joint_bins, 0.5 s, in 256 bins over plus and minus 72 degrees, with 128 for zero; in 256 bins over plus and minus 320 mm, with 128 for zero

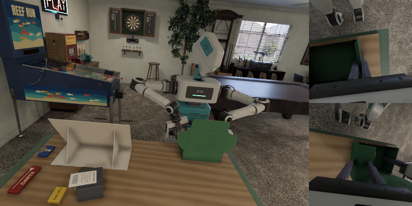R joints 109 51 -115 109 -65 56 -131, 438 -131 910, 1 43 -90, 2 90 43, 55. L joints 94 28 -103 101 -89 79 -108, 443 96 847, 1 1 -100, 1 100 1, 9. Torso joints 325. Base. Camera 1368 -394 1548, -92 4 -38, 1 100 9

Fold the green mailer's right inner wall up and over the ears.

132 97 119 122 112 142 156 80 128 128 128 128 128 128 128 0 128 128 128 128
